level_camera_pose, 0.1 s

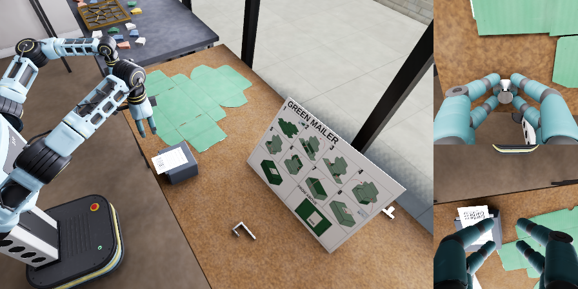R -243 664 587, 0 100 0, -38 0 92, 30, tips 19 -23 131, 19 23 131, -19 23 131, -19 -23 131. L -473 833 1009, 0 100 0, 54 0 -84, 13, tips 19 14 132, 19 -15 131, -19 -17 132, -19 17 131. Base. Camera 1629, 0 79 61, 100 1 0
R439666397500600500462500592030t500500500i500500500m500500500r500500500 L382708502500600500554500416013t500500500i500500500m500500500r500500500 B500500500

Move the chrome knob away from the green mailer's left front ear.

L382709502500600500553500415000t500492497i500510496m500512496r500489496
